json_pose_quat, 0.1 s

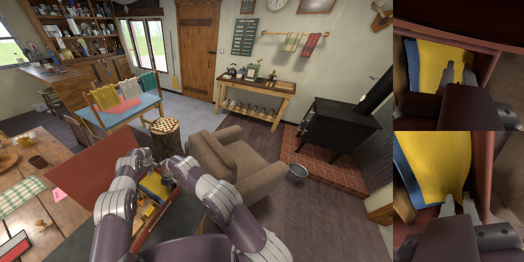R 486 102 62, 0 0 -100, 80 -60 0, 21. L 608 250 65, 6 7 -100, 80 -60 0, 20. Base. Camera 29 -9 894, 77 -10 -63, -13 -99 0
{"right": {"position": [0.486, 0.102, 0.062], "rotation": [0.002, -0.894, -0.447, -0.002], "gripper": 0.021}, "left": {"position": [0.608, 0.250, 0.065], "rotation": [0.019, -0.893, -0.447, -0.042], "gripper": 0.020}, "base": [0.000, 0.000, 0.000]}

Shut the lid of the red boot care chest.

{"right": {"position": [0.485, 0.103, 0.065]}, "left": {"position": [0.608, 0.250, 0.067]}}
